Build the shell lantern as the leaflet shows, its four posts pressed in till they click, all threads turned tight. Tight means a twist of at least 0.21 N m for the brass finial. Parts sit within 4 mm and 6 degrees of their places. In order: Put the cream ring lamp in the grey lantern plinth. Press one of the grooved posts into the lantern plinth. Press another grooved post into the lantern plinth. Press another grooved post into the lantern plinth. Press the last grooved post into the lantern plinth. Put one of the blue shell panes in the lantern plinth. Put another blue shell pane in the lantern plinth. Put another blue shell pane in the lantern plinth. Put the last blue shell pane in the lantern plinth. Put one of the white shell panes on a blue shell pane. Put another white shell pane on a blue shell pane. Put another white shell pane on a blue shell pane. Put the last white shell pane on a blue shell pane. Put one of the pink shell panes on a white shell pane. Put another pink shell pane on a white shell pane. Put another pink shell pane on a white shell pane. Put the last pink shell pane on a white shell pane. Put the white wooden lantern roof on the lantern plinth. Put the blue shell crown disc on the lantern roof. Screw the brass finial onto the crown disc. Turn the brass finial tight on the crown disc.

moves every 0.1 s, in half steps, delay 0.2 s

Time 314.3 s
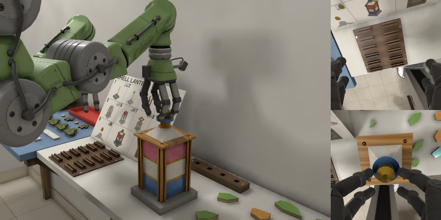C518 R494571473500600500573500432039t519473646i518527646m482527646r482473646e456527408 L427583536500600500546500411126t518574647i518426647m482426647r482574647e395548471

hold
hold
R500500498500500500500
hold
hold
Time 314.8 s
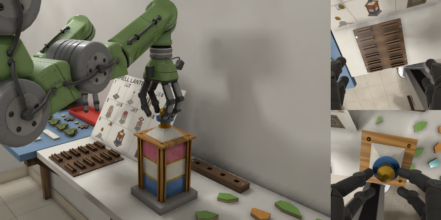C518 R494570473500600500577500436039t519473646i518527646m482527646r482473646e457527408 L427583536500600500546500411126t518574647i518426647m482426647r482574647e395548471

Rt500505500i500495500m500495500r500505500
Rt500510500i500489500m500489500r500510500
Rt500511500i500489500m500489500r500511500
Rt500511500i500489500m500489500r500511500
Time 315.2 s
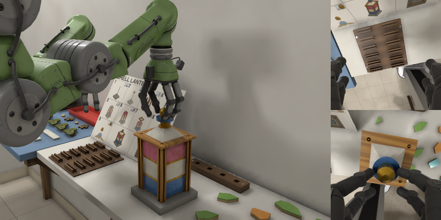C518 R494571473500600500577500436026t519479646i518521647m482521647r482479646e457527408 L427583536500600500546500411126t518574647i518426647m482426647r482574647e395548471

Rt500514494i500479491m500481491r500519492
Rt500529484i500458474m500463476r500536477
Rt500538473i500447457m500458463r500542463
Rm500464470r500536469
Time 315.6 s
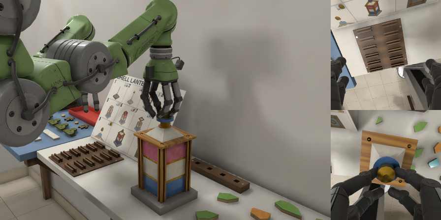C518 R494571473500600500577500436022t519482646i518519647m482505641r482495641e457527408 L427583536500600500546500411126t518574647i518426647m482426647r482574647e395548471

R497496496500512500500t500541473i500446457m500462470r500538469
R494496499500532500500
R492496503500556500500
R491496507502582500500
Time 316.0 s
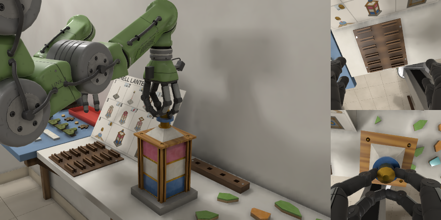C518 R494571473500600499570500429020t519483645i518519646m482504640r482495641e457528409 L427583536500600500546500411126t518574647i518426647m482426647r482574647e395548471

R491496509502598500500
R493496511500602500500e502504514
R496496513500602500500e504494512
R500496512500602498500e504494512
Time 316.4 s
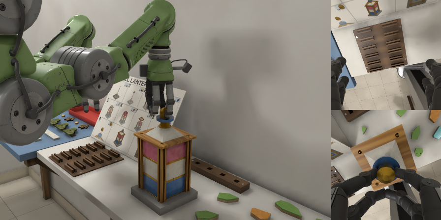C518 R493571476499600500512500401020t519482645i518519646m482504640r482495641e457530411 L427583536500600500546500411126t518574647i518426647m482426647r482574647e395547471

R502496512500602498500e506496513
R504496512500602500500e508498515
R505496509502602500500e508500513
R509496507502602500500e510500513
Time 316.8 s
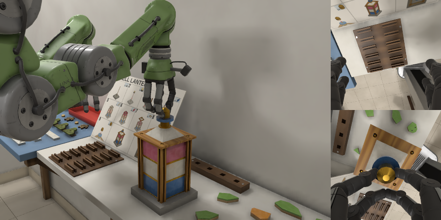C518 R493571479500600500442499419020t519483645i518519646m482504640r482495641e458530414 L427583536500600500546500411126t518574647i518426647m482426647r482574647e395548471

R509496507500602498500e510502513 Le502498502
R511496505500602498500e509498509
R512496502500602500500
R514498498500604500500e511500505
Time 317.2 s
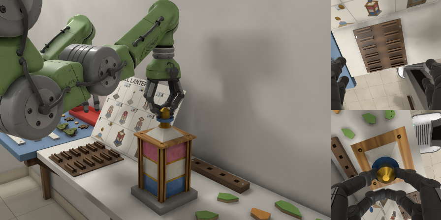C518 R496571481500600500401500489020t519482645i518519646m482504640r482495641e460530416 L427583536500600500546500411126t518574647i518426647m482426647r482574647e395547471

R514498496500604500500e508498501
R511498494500602500500e508498497
R511498490500602500500e506500497
R509498489500602498500e503500494
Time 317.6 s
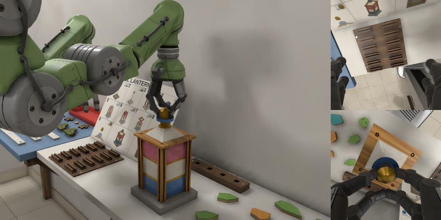C518 R500571480500600500419500559020t519482645i518519646m482504640r482495641e462530416 L427583536500600500546500411126t518574647i518426647m482426647r482574647e395547471

R507498489500592498500e503500494
R505498491500572500500e503500495
R501498494500548500500e502498498
R499498496500522500500
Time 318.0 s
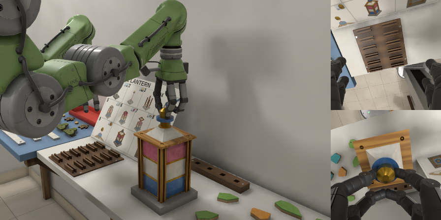C518 R501571478500600500462500593020t519482646i518518646m482504640r482495641e462530415 L427583536500600500546500411126t518574647i518426647m482426647r482574647e395547471

R500498500
hold
hold
R500498498500516500500
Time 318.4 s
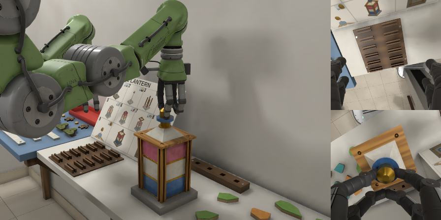C518 R501571478500600500471500596020t518482646i518518646m482504640r482495641e462530415 L427583536500600500546500411126t518574647i518426647m482426647r482574647e395547471

R499498494500532500500
R501498494500540500500e500502498
R501498494500538500500
R499498496500526500500
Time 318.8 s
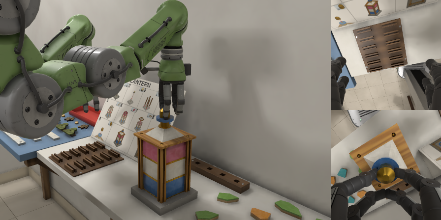C518 R501571477500600500489500599020t518482646i518518646m482504640r482495641e462531414 L427583536500600500546500411126t518574647i518426647m482426647r482574647e395547471

R500498498
hold
hold
R500498498500516500500e500494500
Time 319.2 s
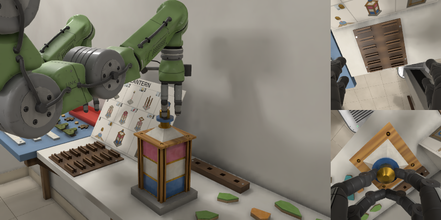C518 R501571476500600500500500600020t518482646i518518646m482504640r482495641e462531414 L427583536500600500546500411126t518574647i518426647m482426647r482574647e395547471

R499498494500532498500
R499498492500540498500
R499498494500540500500
R501498496500526500500
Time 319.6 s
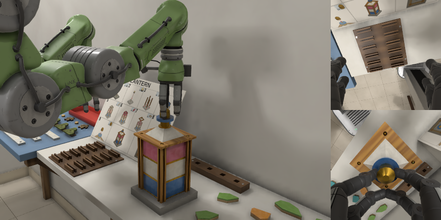C518 R501571475500600500521500598021t518482646i518519646m482504640r482495641e462532413 L427583536500600500546500411126t518574647i518426647m482426647r482574647e395547471

hold
hold
Rt501532482i500455471m500470478r500531478e497490496
Rt500512495i500482493m500488494r500512494
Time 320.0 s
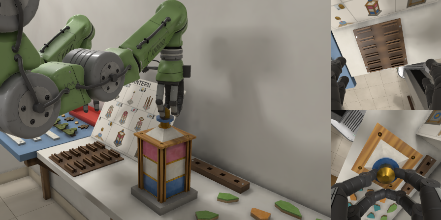C518 R501571475500600500528500596021t517482646i518519646m482504640r482495641e462532413 L427583536500600500546500411126t518574647i518426647m482426647r482574647e395547471

Rt500499500i500500501m500500501r500500501
R502498498500502500500t500499500i500501500m500501500r500499500
Rt500500499i500502500m500501499r500499499
Rt500500499i500502499m500501499r500499499
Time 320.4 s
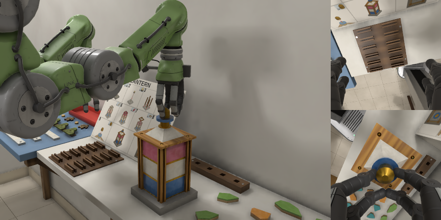C518 R501571475500600500528500596025t517478646i518520647m482506642r482492642e462531413 L427583536500600500546500411126t518574647i518426647m482426647r482574647e395547471

Rt500496500i500506500m500507501r500493501
Rt501492500i500507500m500516503r500485503
Rt501492501m500517504r500484504
Rt501497500m500514503r500488503
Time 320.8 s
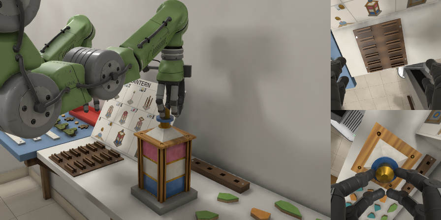C518 R501571475500600500529500596035t518474646i518525646m482513643r482486643e462531413 L427583536500600500546500411126t518574647i518426647m482426647r482574647e395547471

R497496496t500501500m500508502r500493502
R497478496t500502500m500505501r500496501
R498458498
R498454502
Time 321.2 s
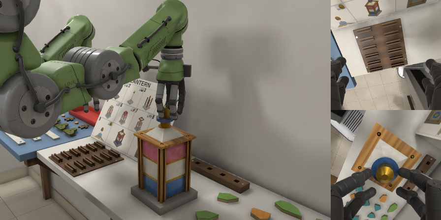C518 R501568475500600500529500596040t518472646i518528646m482527646r482473646e462530413 L427583536500600500546500411126t518574647i518426647m482426647r482574647e395547471

R495462509
R489474526
R484482545
R477486566
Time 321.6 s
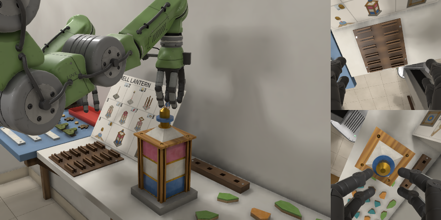C518 R500561480500600499529501596040t518472646i518528646m482528646r482473646e462524416 L427583536500600500546500411126t518574647i518426647m482426647r482574647e395547471

R471486583
R468486593
R467486597
R467486595
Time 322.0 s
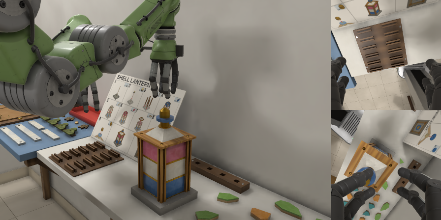C518 R495559495500600499529501596040t518472646i518528646m482528646r482473646e463520429 L427583536500600500546500411126t518574647i518426647m482426647r482574647e395547471

R468486589
R472486576
R478490558
R488494530
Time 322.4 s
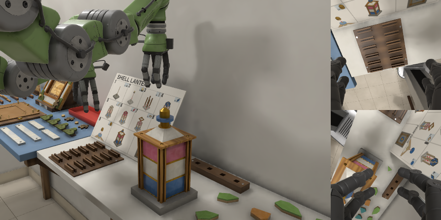C518 R488556516500600498528502596040t518472646i518528646m482528646r482473646e462511445 L427583536500600500546500411126t518574647i518426647m482426647r482574647e395547471

Re496474501
R499498496
hold
Re497490496
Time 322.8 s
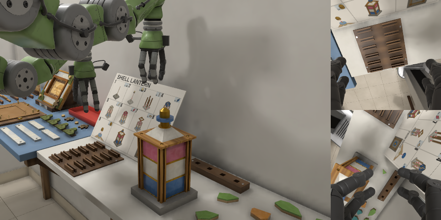C518 R487556519500600499529501596040t518472646i518528646m482528646r482473646e462507447 L427583536500600500546500411126t518574647i518426647m482426647r482574647e395547471

hold
hold
hold
hold
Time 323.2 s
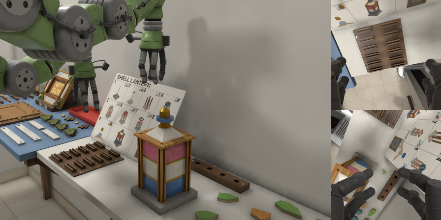C518 R487556519500600500529500596040t518472646i518528646m482528646r482473646e462507447 L427583536500600500546500411126t518574647i518426647m482426647r482574647e395547471

hold
hold
hold
hold
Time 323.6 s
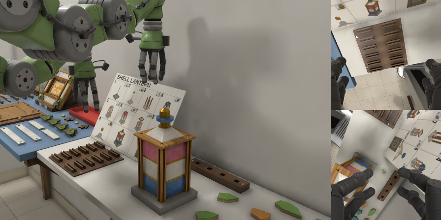C518 R487556519500600500528500596040t518472646i518528646m482528646r482473646e462507447 L427583536500600500546500411126t518574647i518426647m482426647r482574647e395547471

hold
hold
hold
hold
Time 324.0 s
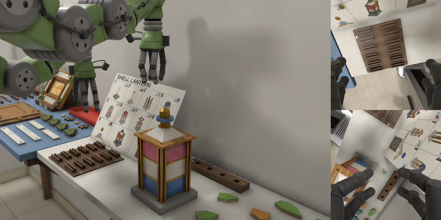C518 R487556519500600500529500596040t518472646i518528646m482528646r482473646e462507447 L427583536500600500546500411126t518574647i518426647m482426647r482574647e395547471

done
